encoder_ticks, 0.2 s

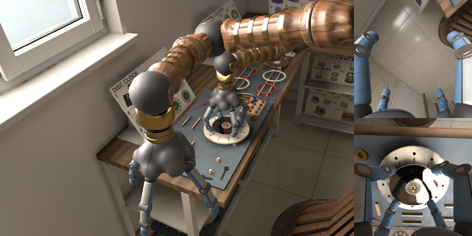R joints 37 42 -93 107 42 -101 22, 534 -20 59, 0 0 -100, 71 71 0, 115, tips 0 -66 179, 68 0 179, 0 68 179, -66 0 178. L joints -18 74 88 124 -77 -101 -14, 446 550 291, 0 0 -100, 0 -100 0, 195, tips 0 110 179, 110 0 179, 0 -110 179, -110 0 179. Torso joints 435. Camera 141 940 867, 45 -67 -59, -87 -48 -11
2472,2521,989,3268,2528,903,2293,115,0,-66,179,68,0,179,0,68,179,-66,0,178,1839,2886,3050,3459,1169,904,1887,195,0,110,179,110,0,179,0,-110,179,-110,0,179,435

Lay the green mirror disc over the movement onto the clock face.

2473,2519,986,3264,2525,907,2292,100,0,-64,179,66,0,179,0,65,179,-64,0,178,1839,2886,3050,3459,1169,904,1887,195,0,110,179,110,0,179,0,-110,179,-110,0,179,435
